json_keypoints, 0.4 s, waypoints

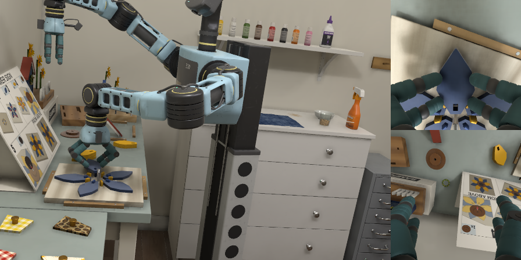R 545 -162 1152, 0 0 -100, 0 100 0, 112, tips 19 -66 131, 19 66 131, -19 66 131, -19 -66 131. L 442 177 881, 1 -1 -100, -99 -10 -1, 31, tips 19 23 109, 19 -24 109, -19 -24 109, -19 23 109. Base. Camera 632 1396 1355, -37 -89 -26, -93 35 12
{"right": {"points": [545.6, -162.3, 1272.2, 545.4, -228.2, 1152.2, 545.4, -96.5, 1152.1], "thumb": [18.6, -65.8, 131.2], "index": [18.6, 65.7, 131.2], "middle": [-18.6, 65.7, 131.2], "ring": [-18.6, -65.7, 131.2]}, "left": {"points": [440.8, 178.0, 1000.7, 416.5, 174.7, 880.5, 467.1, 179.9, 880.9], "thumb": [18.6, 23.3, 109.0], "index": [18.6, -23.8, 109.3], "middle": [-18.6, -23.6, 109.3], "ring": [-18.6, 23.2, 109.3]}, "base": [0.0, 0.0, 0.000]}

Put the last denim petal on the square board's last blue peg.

{"left": {"points": [440.8, 177.8, 985.9, 423.8, 175.3, 865.8, 459.8, 179.0, 866.1], "thumb": [18.6, 17.5, 106.0], "index": [18.6, -14.8, 105.1], "middle": [-18.6, -15.7, 105.2], "ring": [-18.6, 14.3, 105.4]}}
